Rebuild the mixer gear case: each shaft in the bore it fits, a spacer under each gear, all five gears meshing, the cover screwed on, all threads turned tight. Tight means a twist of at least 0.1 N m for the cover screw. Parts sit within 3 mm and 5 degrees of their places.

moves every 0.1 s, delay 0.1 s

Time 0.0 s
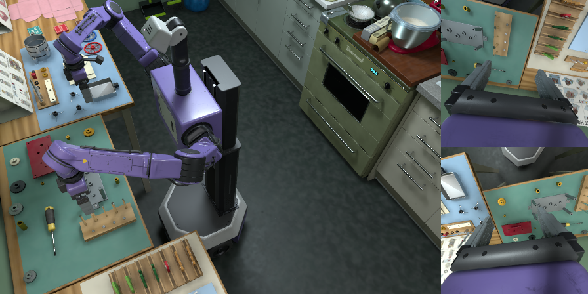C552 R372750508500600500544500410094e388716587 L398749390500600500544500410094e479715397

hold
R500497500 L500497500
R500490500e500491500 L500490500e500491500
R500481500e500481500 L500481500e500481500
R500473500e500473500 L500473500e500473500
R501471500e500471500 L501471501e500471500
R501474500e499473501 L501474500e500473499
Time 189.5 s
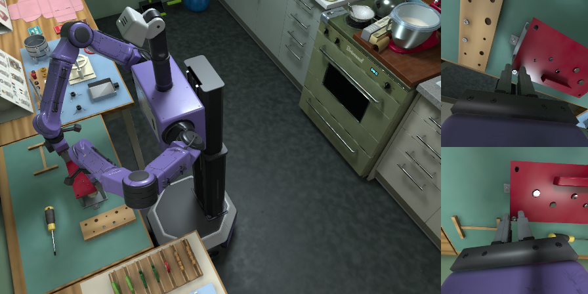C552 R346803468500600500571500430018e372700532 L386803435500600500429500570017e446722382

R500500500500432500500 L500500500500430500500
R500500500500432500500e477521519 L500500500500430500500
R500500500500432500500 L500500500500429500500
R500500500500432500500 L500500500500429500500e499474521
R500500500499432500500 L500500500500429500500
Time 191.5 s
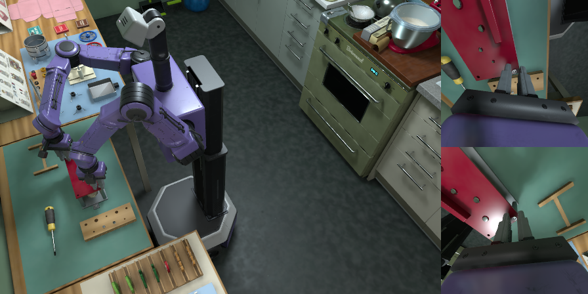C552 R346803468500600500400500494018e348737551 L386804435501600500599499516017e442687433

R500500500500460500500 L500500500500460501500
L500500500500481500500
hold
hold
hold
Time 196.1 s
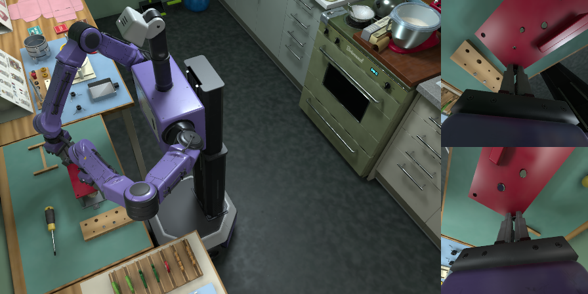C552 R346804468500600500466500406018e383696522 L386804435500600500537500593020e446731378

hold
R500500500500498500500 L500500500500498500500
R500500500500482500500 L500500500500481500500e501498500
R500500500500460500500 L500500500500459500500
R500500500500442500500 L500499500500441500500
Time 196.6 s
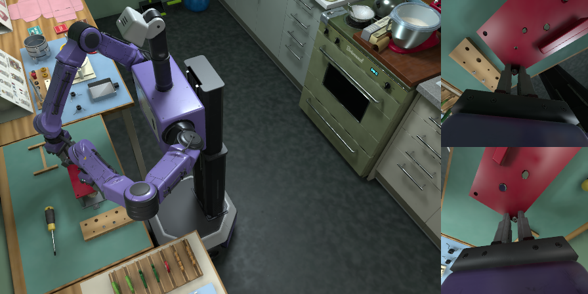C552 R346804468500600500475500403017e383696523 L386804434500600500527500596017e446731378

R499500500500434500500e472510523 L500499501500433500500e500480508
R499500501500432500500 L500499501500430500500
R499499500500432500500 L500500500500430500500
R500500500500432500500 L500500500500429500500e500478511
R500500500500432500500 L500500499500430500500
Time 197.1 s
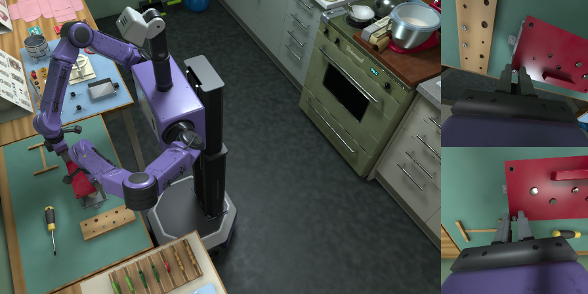C552 R346804468500600500564500423017e372700532 L386804435500600500437500577017e446723382

R500500500500432500500e475520521 L501499500500429500500
R500500500500432500500 L500499500500430500500
R500500500500432500500 L500499500500430500500e498475518
R500500500500432500500 L500500500500430500500
R500500500500431500500e480524516 L500500500500429500500e498475521
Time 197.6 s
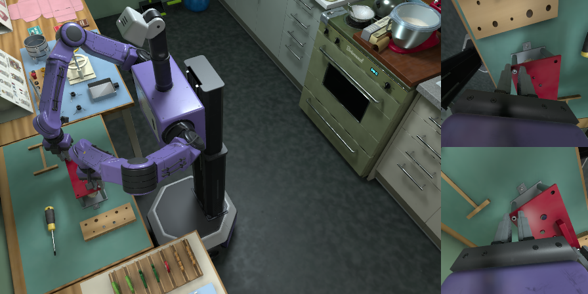C552 R346804468500600500599500512017e362708540 L386804435499600500401500486017e446713388

R500500500500431500500 L500500500500429500500
R500500500500432500500 L500499500500430499500
R500500500499432500500e485525512 L500499500500430500500e498474529
R500500501499432500500 L500499500500430500500
R500500501499432500500 L501500500500430500500
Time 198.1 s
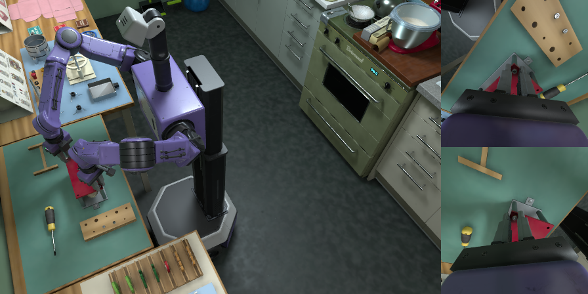C552 R346804468500600500544500590017e355718545 L386804435500600500460500408017e445701398

R500500500500432501500e489524509 L500500500500430500500e498477536
R500500500500432501500 L500500500500430500500
R500500500500431500500 L500500500500430500500
R500500500500431500500e492523506 L500500499500430500500
R500500500500431500500 L500499500500429500500e498486539
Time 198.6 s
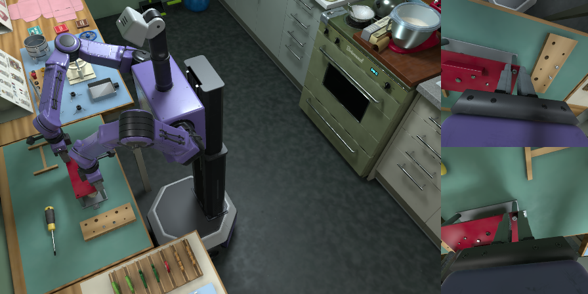C552 R346804468500600500449500586017e350728549 L386804435500600500557500418017e444692414

R500500500500432500500 L500499500500429500500
R500500500500432500500 L500500500500430500500
R500500500500432500500e495523503 L500500500500430500500
R500501500500432500500 L500500500500430500500
R500501500500433500500 L500499500500432500500
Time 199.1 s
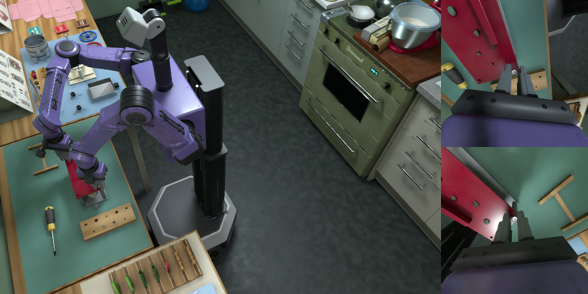C552 R346803468500600500400500504017e348737551 L386804435500600500600499507017e443687431

R500500500500449500500 L500500500500449501500e498499526
R501500500500471500500 L500500500500471501500
R501500500500489500500 L500500499500489500500
hold
hold
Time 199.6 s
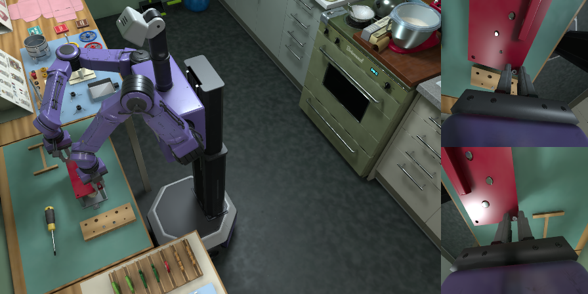C552 R346804468500600500413500451017e347743552 L386804435500600500581500559017e442686441

hold
R500500500500500500483 L500500501500501500483
hold
L500500500
hold
R500500500500509500500 L500500500500508501500
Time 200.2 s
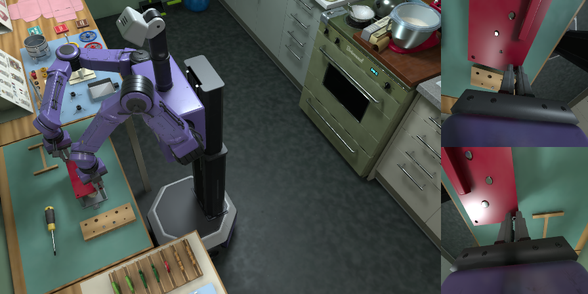C552 R346804468500600500413500451009e347743552 L386804435500600500581499559009e442686441

R500500500500529500500e501493500 L500500500500529501500
R500500500500550500500 L500500500500550500500
R500500500500563500500 L500500500500564500500
R500500500500567500500e504480498 L500500500500569500500e504505460
R500500500500568500500 L500500500500570500500
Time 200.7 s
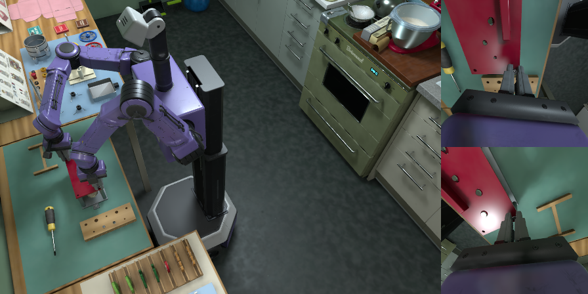C552 R346804468500600500400500494009e348739551 L386804435500600500599500517009e442687434

R500500500500568500500e505481497 L500500500501570500500
R500500500500568500500 L500500500501570500500
R500500500500568500500e506479495 L501500500501570499500e503515456
R500500500500569500500 L501500500500570500500
R500500500500569500500e508478494 L501500500500570500500e503520457
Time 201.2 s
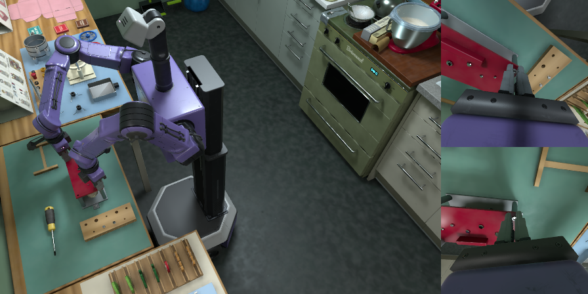C552 R346804468500600500440500580009e350730550 L386804435500600500566500425009e444691417

R500500500500569500500 L501500500500570500500
R500500500500568500500e510478492 L501500500500570499500
R500500500500568500500 L501500500500570499500
R500500500501568500500e512478490 L501500500500570499500e502528466
R500500500501569500500 L501500500500570500500
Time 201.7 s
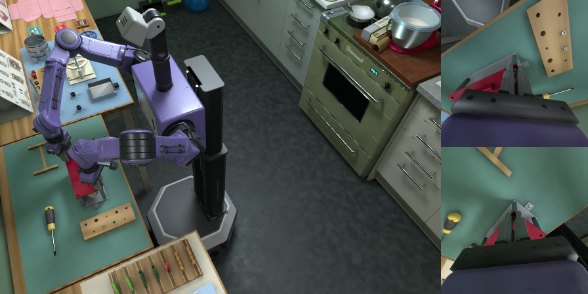C552 R346804468500600499534500594009e354721547 L386804435500600500471500404009e445699401

R500500500501569500500 L501500500500570500500
R501500500501569500500e517476486 L500500500500571500500e501528474
R501500500500568500500 L500500500500571499500
R501500500500568500500 L500500500500570499500
R501500500500568500500e521479483 L500500500500570500500e501528481
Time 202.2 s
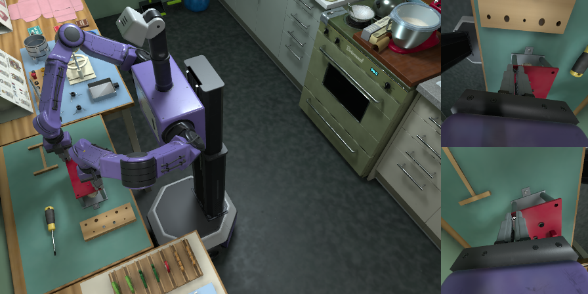C552 R346804468500600500598500522009e360711542 L386804435500600500403500475009e445711389

R501500500501569500500 L500500500501570500500
R501500500501569500500 L500500500501570500500
R501500500501568500500e524483479 L500500500501570500500e501525486
R501500500500568500500 L500500500500570501500
R501500500500568500500 L500500500500570501500
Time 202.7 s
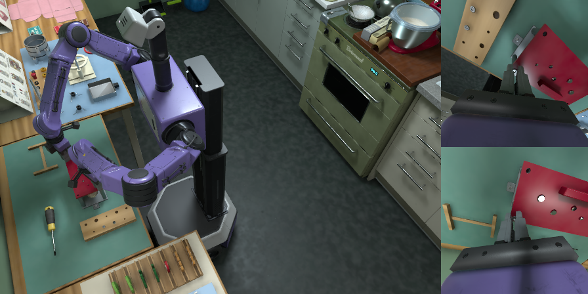C552 R346804468500600500572500430009e370702533 L386804435500600500428500569009e446721383

R501500500500568500500 L500500500500571500500e501523490
R501500500500568500500 L500500500500571500500
R501500500500560500500 L500500500501562500500
R501500500501540500500 L500500500501541500500
hold
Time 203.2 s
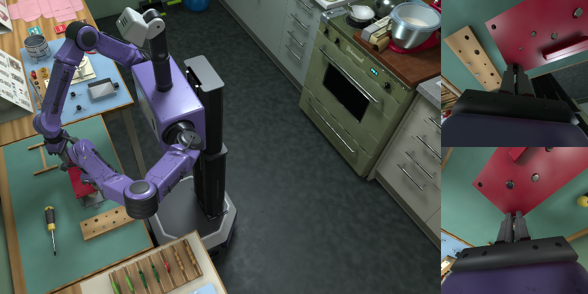C552 R346804468500600500482500402009e381697525 L386804435500600500520500598009e446730379

hold
R501500500500501500500 L500500500500501500500
hold
hold
R501500500500499500510 L500500500500500500510
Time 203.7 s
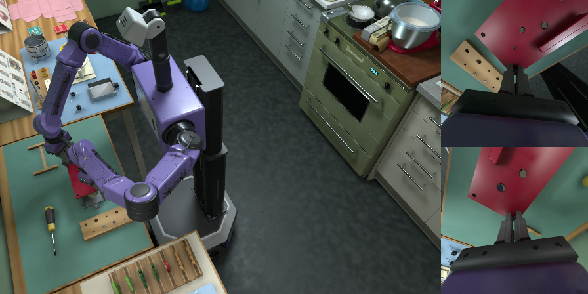C552 R346804468500600500465500406009e383697522 L386804435500600500537500593009e446732378

R501500500500499500508 L500500500500500500507
hold
hold
R500499500500498500500 L500500500500498500500
R500499500500482500500e489502508 L500500500500481500500
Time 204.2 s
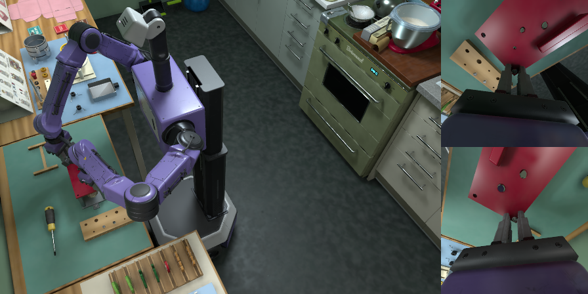C552 R346804468500600500466500406017e383697522 L386804435500600500537500593016e446732378

R500500500500461500500 L500500500500459500500e500490503
R500500500500443500500 L500500500500441500500
R499500501500434500500 L500500501500433500500
R499500500500432500500 L500500501500430500500e500479509
R500500500500432500500 L500499500500429500500
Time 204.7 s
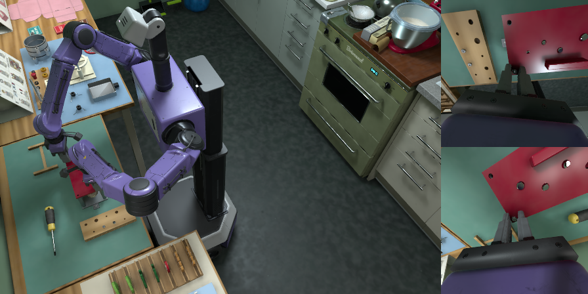C552 R346804468500600500529500404017e376698528 L386804435500600500472500596016e446727380

R500500500500432500500 L500499500499429500500e498479511
R500500500500432500500 L500499500499430500500
R500500500500432500500e474520521 L500500500500430500500
R500500500500433500500 L500500500500429500500
R500500500500433500500 L500500500500429500500e500475517
